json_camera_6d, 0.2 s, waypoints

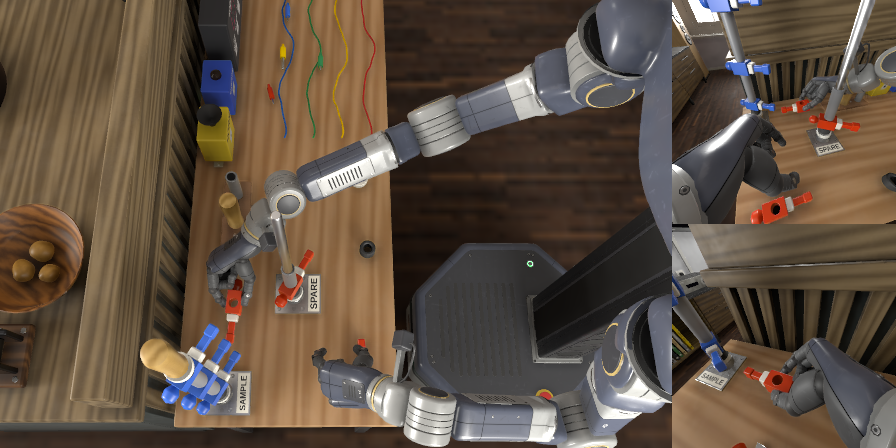R -195 144 1180, 3 88 47, -100 6 -3, 11, tips 15 27 124, 16 62 125, 7 44 71, -10 40 63, -21 40 57. L 7 220 1076, -5 -22 97, 100 -7 4, 28, tips 15 -17 125, 15 -77 125, 7 -43 74, -10 -41 66, -21 -39 60. Base. Camera 1920, 1 -35 -94
{"right": {"position": [-0.195, 0.144, 1.180], "rotation": [0.055, 0.465, -0.884, -0.998, 0.055, -0.033], "gripper": 0.011, "thumb": [0.015, 0.027, 0.124], "index": [0.016, 0.062, 0.125], "middle": [0.007, 0.044, 0.071], "ring": [-0.010, 0.040, 0.063], "little": [-0.021, 0.040, 0.057]}, "left": {"position": [0.007, 0.220, 1.076], "rotation": [-0.064, -0.974, -0.219, 0.996, -0.075, 0.039], "gripper": 0.028, "thumb": [0.015, -0.017, 0.125], "index": [0.015, -0.077, 0.125], "middle": [0.007, -0.043, 0.074], "ring": [-0.010, -0.041, 0.066], "little": [-0.021, -0.039, 0.060]}, "base": [0.000, 0.000, 0.000]}

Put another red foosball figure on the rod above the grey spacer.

{"right": {"position": [-0.195, 0.119, 1.137], "rotation": [0.076, 0.459, -0.885, -0.996, 0.081, -0.043], "gripper": 0.000, "thumb": [0.017, 0.044, 0.119], "index": [0.019, 0.045, 0.119], "middle": [0.007, 0.044, 0.068], "ring": [-0.010, 0.040, 0.061], "little": [-0.020, 0.041, 0.055]}, "left": {"position": [0.007, 0.220, 1.076], "rotation": [-0.064, -0.974, -0.219, 0.996, -0.075, 0.040], "gripper": 0.028, "thumb": [0.015, -0.017, 0.125], "index": [0.015, -0.076, 0.125], "middle": [0.007, -0.043, 0.074], "ring": [-0.010, -0.041, 0.065], "little": [-0.021, -0.039, 0.060]}, "base": [0.000, 0.000, 0.000]}
